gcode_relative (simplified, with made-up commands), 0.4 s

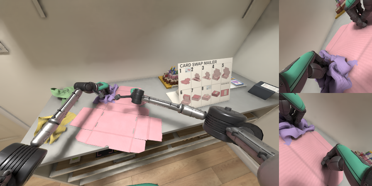R 621 -23 15, 23 1 -97, 97 -1 23, 0, tips 12 60 117, 20 42 122, 4 43 121, -13 51 122, -27 53 109. L 693 176 20, 27 2 -96, -79 57 -21, 0, tips 14 -51 121, 24 -58 128, 5 -38 119, -13 -48 122, -27 -49 109. Base. Head -6 33. Camera 146 -10 490, 75 -8 -66, -10 -99 1

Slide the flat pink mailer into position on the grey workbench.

T1 M100 (thumb) 0.7 2.5 -2.1
T1 M100 (index) 0.0 -1.6 -1.4
T1 M100 (middle) -0.3 -0.2 -0.6
T2 G91 G1 X-6.8 Y19.0 Z-5.4 A0.1 B0.1 C0.3 S0.0
T2 M100 (thumb) 1.3 -4.9 -5.5
T2 M100 (index) -0.5 2.7 -3.0
T2 M100 (middle) 0.0 2.6 -1.1
